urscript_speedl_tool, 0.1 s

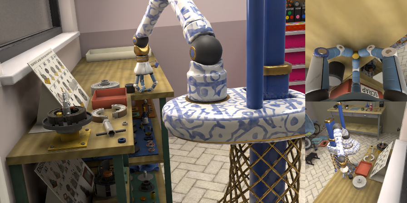R -67 426 1648, 1 100 0, 26 0 -97, 15, tips 0 -17 132, 13 7 132, -13 7 132. Camera 1225, -2 28 96, 100 7 0

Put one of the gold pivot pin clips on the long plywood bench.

speedl(in_tool([-0.016, 0.020, -0.064, 0.00, 0.00, 0.15]), a=5)
rq_move(220)
set_thumb([0.000, -0.020, 0.000])
set_index([0.020, 0.012, 0.000])
set_middle([-0.023, 0.014, 0.002])
